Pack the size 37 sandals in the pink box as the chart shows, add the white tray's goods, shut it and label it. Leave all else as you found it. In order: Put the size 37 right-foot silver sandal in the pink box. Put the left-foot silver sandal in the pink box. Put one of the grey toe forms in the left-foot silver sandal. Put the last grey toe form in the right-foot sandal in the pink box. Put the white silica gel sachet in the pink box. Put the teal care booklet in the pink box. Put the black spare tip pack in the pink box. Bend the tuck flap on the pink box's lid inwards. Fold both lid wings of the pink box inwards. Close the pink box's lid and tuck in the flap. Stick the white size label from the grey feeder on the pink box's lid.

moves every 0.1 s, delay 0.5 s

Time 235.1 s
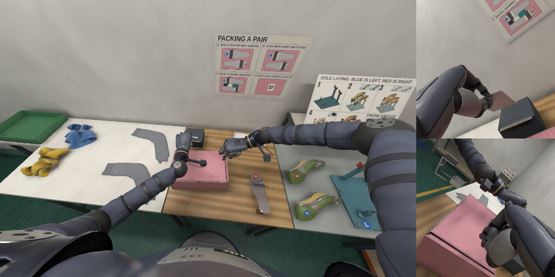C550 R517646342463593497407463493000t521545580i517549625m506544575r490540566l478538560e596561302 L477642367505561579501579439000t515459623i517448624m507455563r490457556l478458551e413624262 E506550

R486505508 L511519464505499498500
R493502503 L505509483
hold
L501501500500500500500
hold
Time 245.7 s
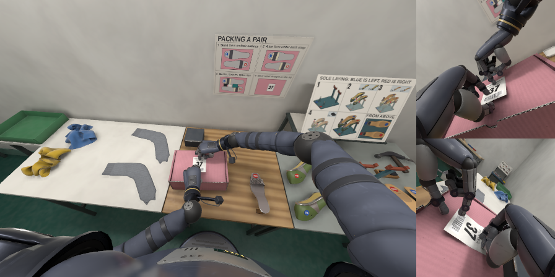C550 R489660350462592500408462499000t521544580i517548624m506544575r490540566l478538560e572578308 L487657329503582557510556418006t515468624i515437626m506457574r490460566l479460559e420629237 E506550

R499496475i500502501 L455483491498505502500e448474496
R499505481 L449489493498506502500t500508500i500492500e441465497
R499510493 L448491494498506502500t500504500i500496500e441457499
R500512500 L448491495497506503500t500509500i500490500e442449501
R500510501 L449491495497506503500t500504500i500497500e445440503
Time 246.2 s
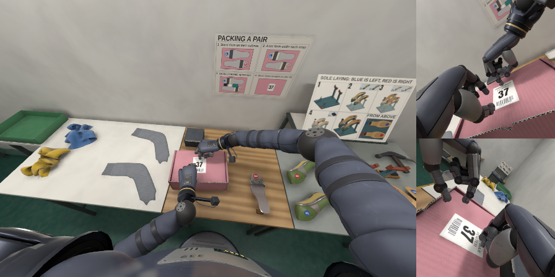C550 R489656347463593500407463499000t521544580i518545624m506544575r490540566l478538560e576574308 L479648325504583555508555417012t515472624i516434625m506457574r490460566l479460559e410625234 E506550

L449491494498506502500t500511500i500490500e450431507
L450491494498505502500t500504500i500497500
R501498500 L457492496498504502500t500510500i500490500
R500493500 L464494497498504502500t500508500i500491500
R500489499 L468494497498503502500
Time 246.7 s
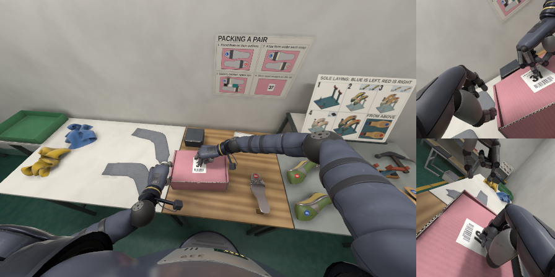C550 R489660342462593500407462499000t521544580i518548625m506544575r490540566l478538560e578577307 L448642321507586550494551414028t515483624i515423625m506457574r490460566l479460559e378600234 E506550

R500492488 L480496498499502502500i500497500
R500498476 L494498500500501501500
R500504478 Lt500501500
R500508490
R500510498
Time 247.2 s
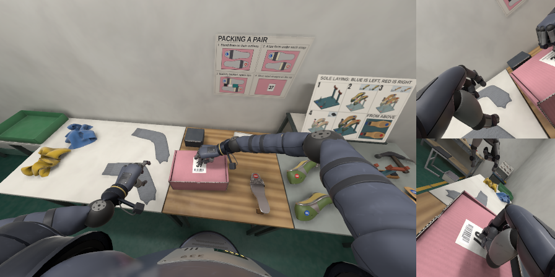C550 R489657341463593500407463499000t521544580i517548625m506544575r490540566l478538560e579574307 L428638318508588546486547413046t515495624i515411625m506457574r490460566l479460559e362560247 E506550

R500509501
R500506501
hold
R501496500
R500489500i499500500
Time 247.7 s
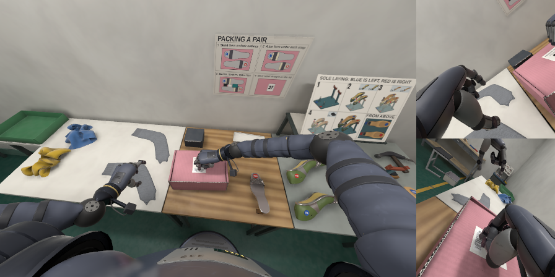C550 R489660335463593500407463499000t521544580i517548625m506544575r490540566l478538560e582576306 L427638318508588547485547413047t515496624i515411625m506457574r490460566l479460559e362556252 E506550

R499489501
R500495500
hold
hold
hold
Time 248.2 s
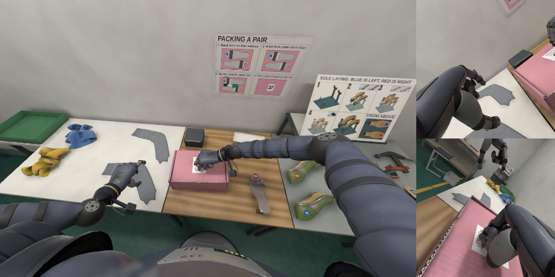C550 R489658334463593500407463499000t521544580i517548625m506544575r490540566l478538560e582575306 L427638318508588547485547413047t515496624i515411625m506457574r490460566l479460559e362556252 E506550

hold
hold
L500500499
hold
hold
hold
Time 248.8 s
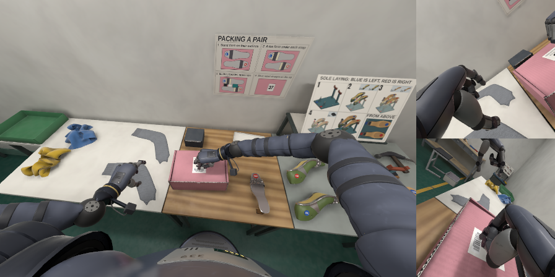C550 R489657334463593500407463499000t521544580i517548625m506544575r490540566l478538560e583574306 L427638318508588547485547413047t515496624i515411625m506457574r490460566l479460559e362556252 E506550

R489502501
R479505502
R483509501
R494511500
R501507499
R502501500
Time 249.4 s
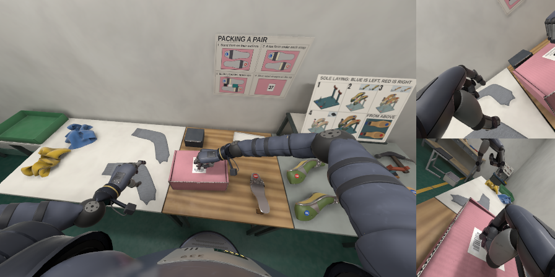C550 R487658335463593500407463499000t521544580i517548625m506544575r490540566l478538560e581574306 L427638318508588547485547413047t515496624i515411625m506457574r490460566l479460559e362556252 E506550

R501496503
R500491508i500499500
R500492516 L499500500
R501497522
R501505515
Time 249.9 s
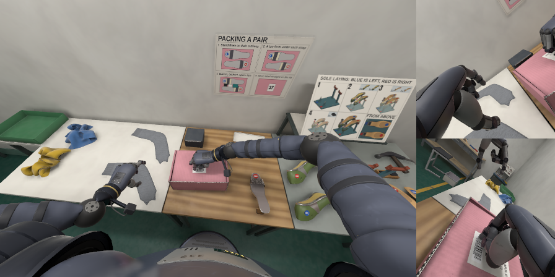C550 R483661335462593500407462499000t521544580i517549625m506544575r490540566l478538560e577577307 L427638318508588547485547413047t515496624i515411625m506457574r490460566l479460559e362556252 E506550

R500510505
R500507500
hold
R501497503
R501492507
